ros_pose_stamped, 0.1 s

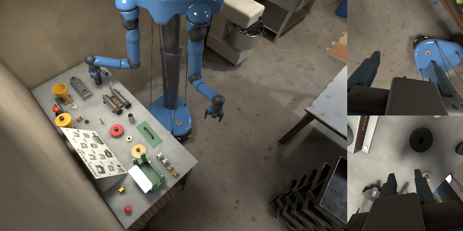R 232 -516 97, 1 -1 -100, -100 -9 -1, 37. L 351 441 109, 0 0 -100, 0 -100 0, 94. Base. Camera 1135 342 1380, -50 -12 -86, -26 97 1
right_pose: {position: {x: 0.2323, y: -0.5164, z: 0.0968}, orientation: {x: 0.737, y: -0.676, z: 0.005, w: 0.000}}
right_gripper: {position: 0.0370}
left_pose: {position: {x: 0.3513, y: 0.4415, z: 0.1092}, orientation: {x: 1.000, y: 0.000, z: 0.000, w: 0.000}}
left_gripper: {position: 0.0940}
base: {forward: 0.0000, left: 0.0000, turn_left: 0.000}

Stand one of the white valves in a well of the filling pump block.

right_pose: {position: {x: 0.1996, y: -0.5581, z: 0.0855}, orientation: {x: 0.688, y: -0.726, z: 0.001, w: -0.002}}
left_pose: {position: {x: 0.3514, y: 0.4414, z: 0.1093}, orientation: {x: 1.000, y: 0.000, z: 0.000, w: 0.000}}
